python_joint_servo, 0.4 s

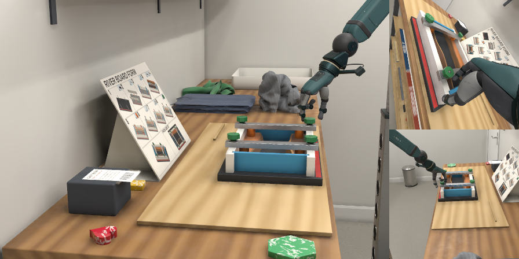R joints 59 7 128 7 -7, 314 -396 114, -6 -5 -100, 60 -80 0, 30, tips 15 15 124, 15 77 125, 7 43 74. Torso joints 595. Base. Camera 1992 -431 462, -96 -19 -23, -19 98 -1
arm.servo_j([1.023, 0.131, 2.235, 0.121, -0.123])
arm.gripper.move(0.030)
arm.move_thumb(0.015, 0.015, 0.124)
arm.move_index(0.015, 0.077, 0.125)
arm.move_middle(0.007, 0.043, 0.074)
torso.move(0.595)
base.move(0.000, 0.000, 0.000)

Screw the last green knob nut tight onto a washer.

arm.servo_j([0.992, 0.185, 2.163, 0.140, -0.163])
arm.gripper.move(0.023)
arm.move_thumb(0.015, 0.018, 0.124)
arm.move_index(0.015, 0.075, 0.125)
arm.move_middle(0.006, 0.043, 0.074)
